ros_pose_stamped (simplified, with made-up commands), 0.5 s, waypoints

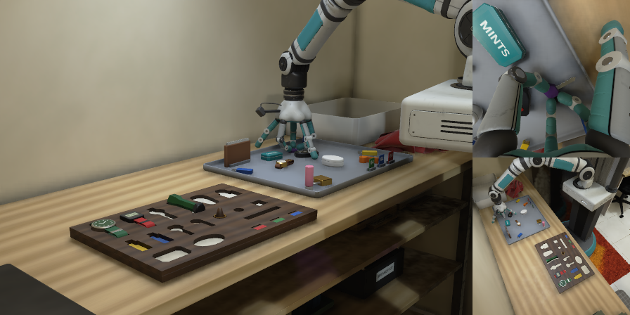R 636 -343 791, 0 0 -100, -18 -98 0, 21, tips 0 -19 133, 104 -34 137, 11 15 133, -11 15 133, -100 -33 140. Base. Camera -108 1140 1179, 52 -82 -24, -85 -53 -1
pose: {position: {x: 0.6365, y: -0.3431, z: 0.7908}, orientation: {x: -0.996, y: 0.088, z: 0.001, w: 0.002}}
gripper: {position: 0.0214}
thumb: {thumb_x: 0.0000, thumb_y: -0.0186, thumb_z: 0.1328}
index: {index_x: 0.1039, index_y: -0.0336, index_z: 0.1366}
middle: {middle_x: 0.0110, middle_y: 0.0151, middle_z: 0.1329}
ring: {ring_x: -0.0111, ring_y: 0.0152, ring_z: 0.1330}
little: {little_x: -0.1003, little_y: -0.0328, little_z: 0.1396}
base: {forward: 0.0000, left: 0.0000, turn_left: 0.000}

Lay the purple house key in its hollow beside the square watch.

pose: {position: {x: 0.6345, y: -0.3298, z: 0.8254}, orientation: {x: -0.998, y: 0.059, z: 0.000, w: 0.002}}
gripper: {position: 0.0061}
thumb: {thumb_x: 0.0000, thumb_y: -0.0144, thumb_z: 0.1298}
index: {index_x: 0.1113, index_y: -0.0363, index_z: 0.1293}
middle: {middle_x: 0.0090, middle_y: 0.0124, middle_z: 0.1310}
ring: {ring_x: -0.0100, ring_y: 0.0131, ring_z: 0.1317}
little: {little_x: -0.1061, little_y: -0.0341, little_z: 0.1350}
